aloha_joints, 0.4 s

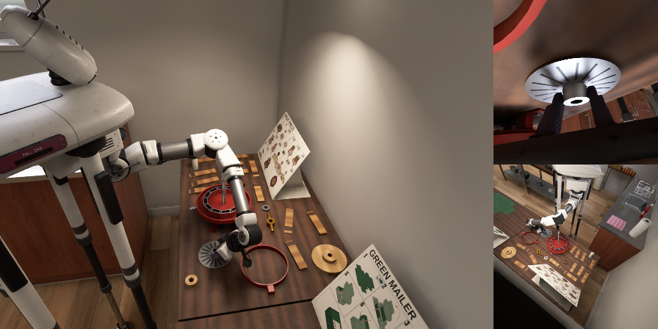R joints 30 94 121 97 64 91 -35, 371 -334 803, -6 64 -76, -100 -10 0, 35. Torso joints 669. Base. Camera -186 -852 1730, 68 47 -57, 58 -82 2
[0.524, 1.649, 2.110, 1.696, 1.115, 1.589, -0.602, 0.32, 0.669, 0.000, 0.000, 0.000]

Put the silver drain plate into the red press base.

[0.398, 1.764, 2.008, 1.795, 0.978, 1.592, -0.738, 0.00, 0.670, 0.000, 0.000, 0.000]
